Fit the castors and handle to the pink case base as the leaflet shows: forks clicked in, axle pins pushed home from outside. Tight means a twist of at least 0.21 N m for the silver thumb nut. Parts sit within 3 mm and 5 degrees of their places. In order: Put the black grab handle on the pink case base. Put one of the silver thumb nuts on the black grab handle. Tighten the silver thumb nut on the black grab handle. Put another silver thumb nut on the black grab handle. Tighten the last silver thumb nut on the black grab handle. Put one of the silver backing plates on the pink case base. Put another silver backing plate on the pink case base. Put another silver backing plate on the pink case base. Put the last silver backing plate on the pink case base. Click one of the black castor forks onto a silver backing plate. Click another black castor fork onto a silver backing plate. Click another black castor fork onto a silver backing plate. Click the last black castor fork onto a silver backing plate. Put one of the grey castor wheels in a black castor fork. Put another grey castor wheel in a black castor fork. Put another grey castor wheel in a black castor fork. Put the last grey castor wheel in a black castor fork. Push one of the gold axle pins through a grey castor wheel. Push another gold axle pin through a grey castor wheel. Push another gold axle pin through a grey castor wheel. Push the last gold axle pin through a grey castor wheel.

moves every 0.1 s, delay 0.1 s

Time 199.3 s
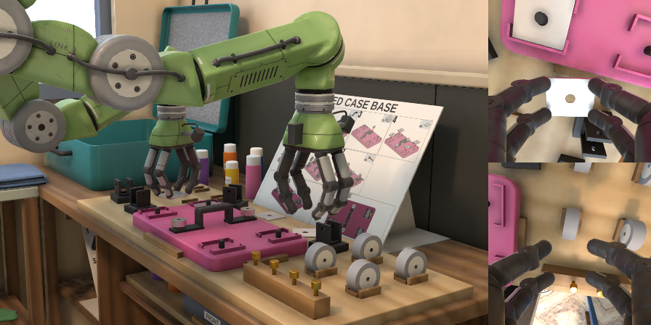C510 R527564513500600500570500429035t518475647i518525647m482524646r482476646e459510477 L461578605500600501429500430036t519525646i518473647m482473647r482528647e402539563

L487496447499515501500
L489499458499512501500
L493502474499508501500
L497503488
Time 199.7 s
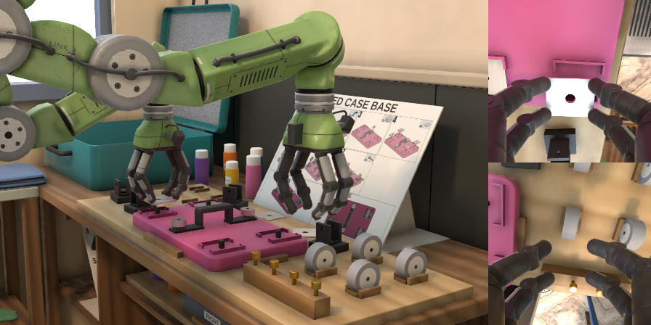C510 R527564513500600500570500429035t518475647i518525647m482524646r482476646e459510477 L456576585499600501417500445036t519525646i518473647m482473647r482528647e393541553

L499502496499501500500
hold
hold
hold
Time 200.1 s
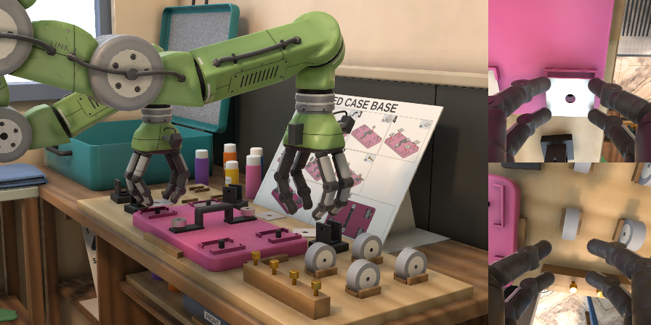C510 R527564513500600500570500429035t518475647i518525647m482524646r482476646e459510477 L456577584499600500416499446036t519525646i518473647m482473647r482528647e391541552

L499501499499500500500
L499503499499499499500
L500504499
L500503500
L499503500
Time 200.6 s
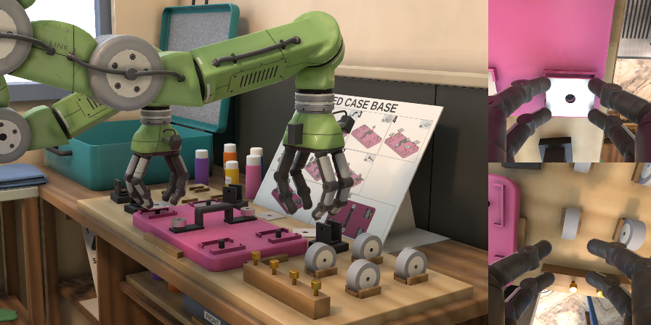C510 R527564513500600500570500429035t518475647i518525647m482524646r482476646e459510477 L456578583500600499416499446036t519525646i518473647m482473647r482528647e391541552

L499503499
L499503499
L499503499
hold
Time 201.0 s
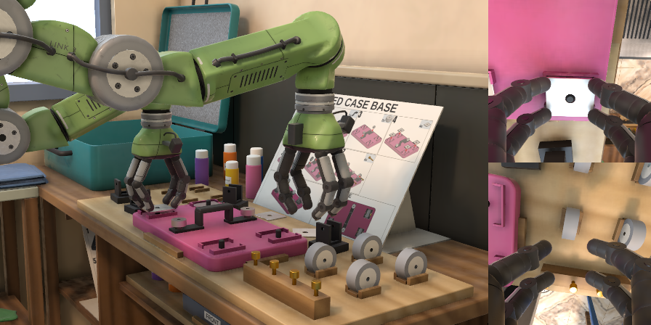C510 R527564513500600500570500429035t518475647i518525647m482524646r482476646e459510477 L456580583500600499416499446036t519525646i518473647m482473647r482528647e391542552

L499500500
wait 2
Lt500495499i500509498m500508498r500491498
Lt500499499i500504499m500504499r500495499
Lt500502500i500499500m500499500r500499500
Lt500504500i500498500m500498500r500501500
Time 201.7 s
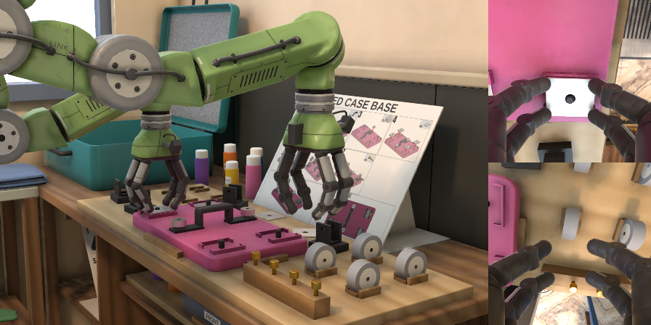C510 R527564513500600500570500429035t518475647i518525647m482524646r482476646e459510477 L456581583500600499416499446037t519526646i518473647m482473647r482528647e390542552

Li500497500m500497500
Li500498500m500498500
hold
hold
R510499497 L500495500500502500500r500501500
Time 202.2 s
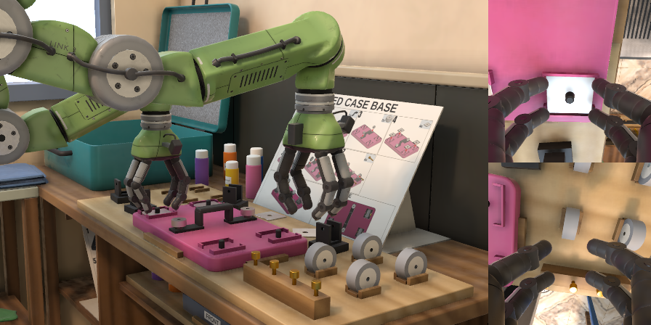C510 R527564513500600500570500429035t518475647i518525647m482524646r482476646e459510477 L456581583500600499416499446043t519529646i518471647m482471647r482529647e390542552

R523499493 L501491500500506500500
R540499488 L506488502500516500500
R549500484 L511488503500527500500
R542499486 L515491504500539500500
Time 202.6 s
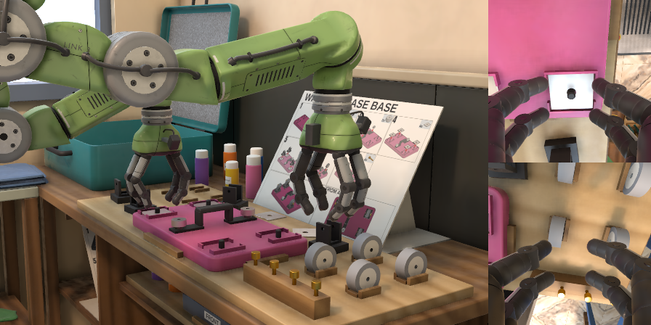C510 R533564512500600500570500429035t518475647i518525647m482524646r482476646e466508479 L457578584500600499413500451043t519529646i518471647m482471647r482530647e392541553

R527499491 L518496505500547500500
R511498495 L518498505500550499500
R502498498 L517499506500550499500
L517499506500550499500
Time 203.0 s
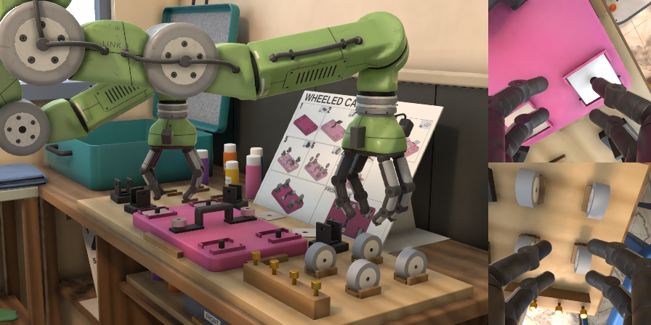C510 R549564507499600500570501429035t518475647i518525647m482524646r482476646e476506480 L465576586499600499401499515043t519529646i518471647m482471647r482530647e399538556

L519499506500550499500
L519500505500550499500
L519500505500550499500
L519500506500551499500
